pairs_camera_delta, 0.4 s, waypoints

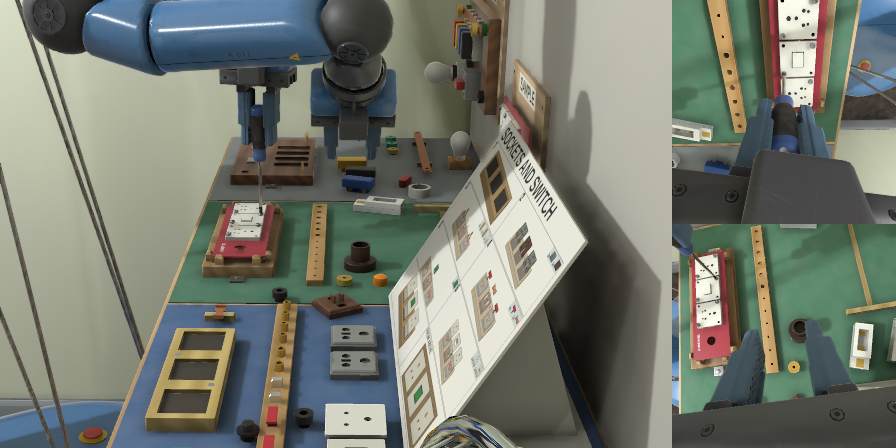R 19 -96 1247, -1 48 88, 100 1 0, 37. L -105 -122 1419, -1 94 34, -98 -8 20, 22. Base. Camera 510, 1 -94 -34

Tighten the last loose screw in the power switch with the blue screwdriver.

R: position x=+0 y=+0 z=+0 | L: position x=+0 y=-6 z=-2 rotation rx=+0.1 ry=-9.4 rz=-3.7 grip=-22 | base forward=+0 left=+0 turn_left=+0.0
